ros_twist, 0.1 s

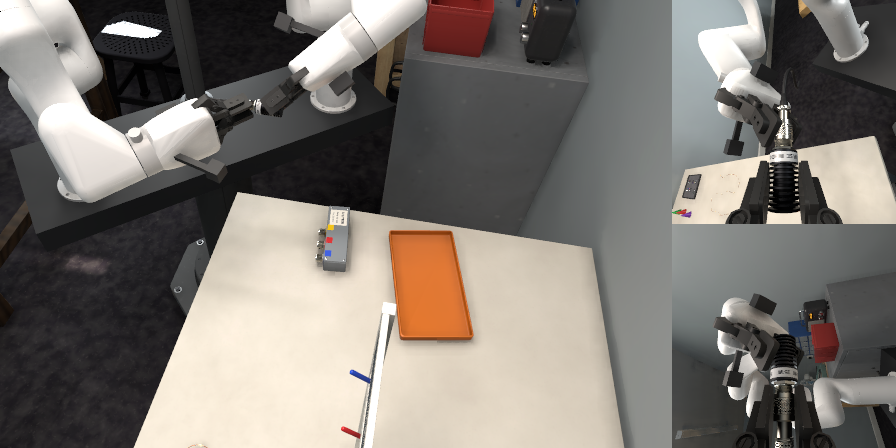R 383 -63 275, -2 99 13, -17 12 -98, 17. L 408 7 291, -12 -83 -54, -58 50 -64, 24. Camera 1081 -305 856, -53 35 -77, 51 86 4

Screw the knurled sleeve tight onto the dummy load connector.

right_twist: {linear: {x: -0.006, y: 0.007, z: -0.026}, angular: {x: 1.03, y: 1.16, z: -0.05}}
right_gripper: {position: 0.000}
left_twist: {linear: {x: 0.000, y: 0.000, z: 0.000}, angular: {x: 0.00, y: 0.00, z: 0.00}}
left_gripper: {position: 0.000}
